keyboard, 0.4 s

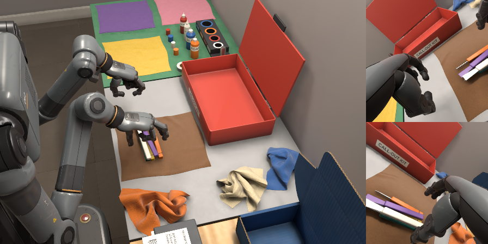R -104 893 793, 19 98 3, 97 -19 16, 86, tips 17 -6 123, 28 95 126, 6 99 124, -13 40 66. L -177 877 973, 2 100 0, -96 2 -29, 13, tips 17 -26 108, 26 -67 109, 6 -44 74, -13 -41 67. Base. Camera 971, 0 72 69, 100 -1 0

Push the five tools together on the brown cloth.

R> d1 f13 w13 k1 q4 j5 x12 thumb 0 4 1 index 0 -2 0 middle 0 -2 0
